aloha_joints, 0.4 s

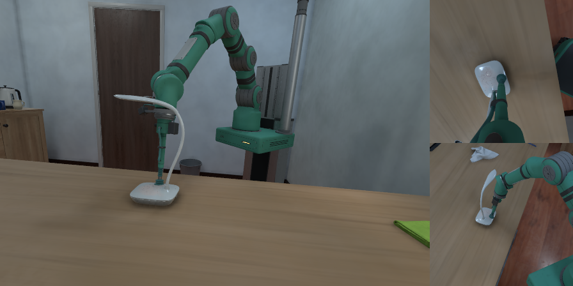R joints -12 31 18 90 1 36 -130, 647 156 29, 14 12 -98, -81 -55 -19, 0. Torso joints 527. Camera 911 694 304, -66 -72 -22, -75 66 7
[-0.212, 0.547, 0.322, 1.571, 0.018, 0.631, -2.265, 0.00, 0.527]

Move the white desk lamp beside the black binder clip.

[-0.210, 0.546, 0.324, 1.573, 0.029, 0.627, -2.274, 1.00, 0.527]
